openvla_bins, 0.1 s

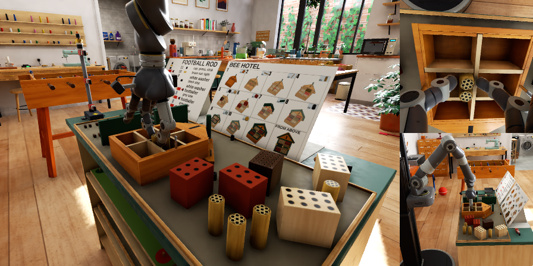R -118 2 576, -4 91 42, -64 -35 69, 32, tips 0 -28 176, 30 121 160, 0 27 178, -30 123 158. Camera 309, 0 -93 -36

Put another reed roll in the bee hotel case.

128 127 128 128 128 128 56 128 126 128 128 129 127 128 129 128 128 128 128
